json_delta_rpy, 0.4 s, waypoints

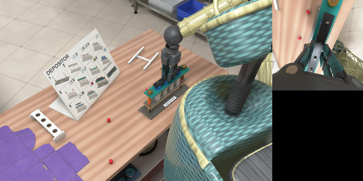R 560 -147 186, -1 0 -100, -95 -32 1, 26. Base. Camera -257 457 1106, 62 -32 -72, -45 -90 2

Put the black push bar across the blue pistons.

{"arm": {"position": {"x": 0.2, "y": -0.4, "z": -1.2}, "grip": 0.35}}
